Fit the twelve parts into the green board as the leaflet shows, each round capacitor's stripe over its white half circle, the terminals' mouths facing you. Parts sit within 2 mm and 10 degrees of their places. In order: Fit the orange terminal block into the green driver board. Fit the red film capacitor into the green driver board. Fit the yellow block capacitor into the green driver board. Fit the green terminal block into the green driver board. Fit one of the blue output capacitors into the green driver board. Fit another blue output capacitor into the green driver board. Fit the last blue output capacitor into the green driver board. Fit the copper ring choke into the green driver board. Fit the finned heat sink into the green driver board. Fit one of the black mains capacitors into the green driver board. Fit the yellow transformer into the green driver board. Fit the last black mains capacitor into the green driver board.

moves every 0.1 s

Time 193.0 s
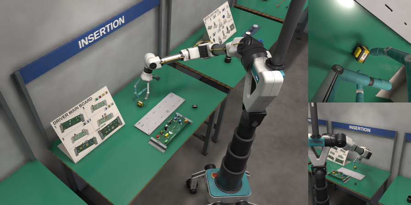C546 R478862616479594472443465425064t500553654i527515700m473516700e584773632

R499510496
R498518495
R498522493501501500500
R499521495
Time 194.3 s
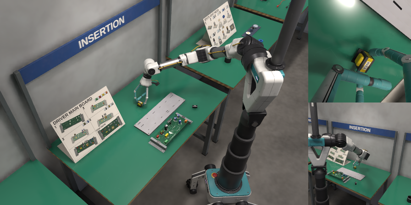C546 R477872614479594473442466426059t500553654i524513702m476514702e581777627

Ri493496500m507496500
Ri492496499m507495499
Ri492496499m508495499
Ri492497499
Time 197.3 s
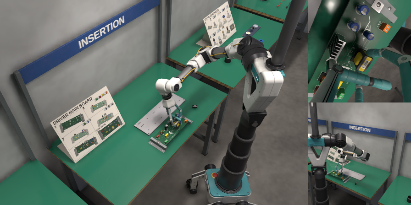C546 R534862555528594478574465442054t500553654i521510703m478510703e584778628

hold
hold
hold
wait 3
R501499500501500501500
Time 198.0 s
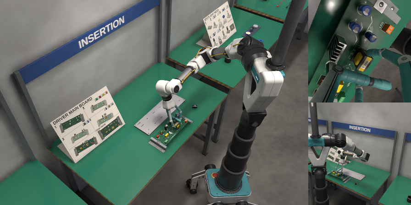C546 R534863555527594478574465442054t500553654i521510703m479510703e585779627

R501499499501500502500
R501500499
R501501499
R500502499
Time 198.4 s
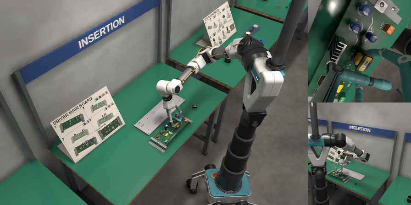C546 R534864555526594479574467442054t500553654i521510703m478510703e585779627

R500503499
hold
hold
hold
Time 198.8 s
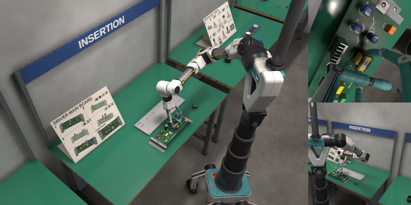C546 R533865555526594479574467442054t500553654i521510703m479510703e585780627

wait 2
R501500499
R501501499
R501502499
R501502499
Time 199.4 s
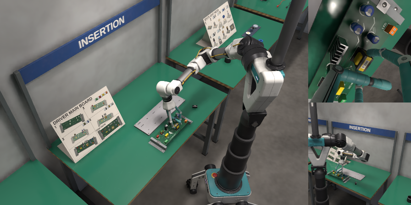C546 R533866555526594479574467442054t500553654i521510703m479510703e585780627

hold
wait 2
Ri504502500m496502500
Ri505503500m495503500
Ri506504500m494504500
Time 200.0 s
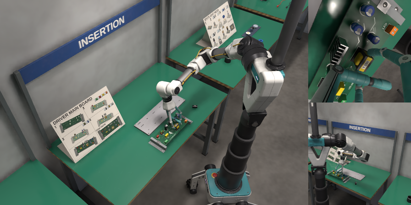C546 R533866555526594479574467442058t500553654i524512703m476512703e585780627

Ri502502500m498502500
Ri499501498m501501498
Ri499501498m501501498
hold
Ri500500499m500500499
Ri499500499
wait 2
R500491500
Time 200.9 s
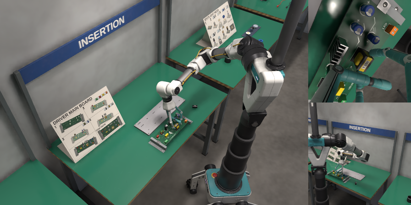C546 R533866555526594479574467442061t500553654i525514700m475514700e585780627

R500482502501501500500
R502473508504508496500
R506469515507517492500
R511472523512528487500
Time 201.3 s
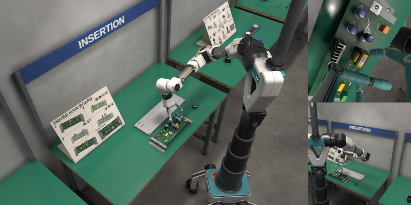C546 R534860557527594480569466436061t500553654i525514700m475514700e585778629

R515479528515537484500
R518486532519541481500
R520492533521543481500
R520495533523543481500
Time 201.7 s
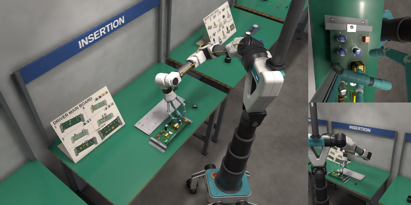C546 R539854567537591483530471409061t500553654i525514700m475514700e586774632

R520498534524543482500
R520499534525542482500
R520500534526542482500
R520500534528541483500
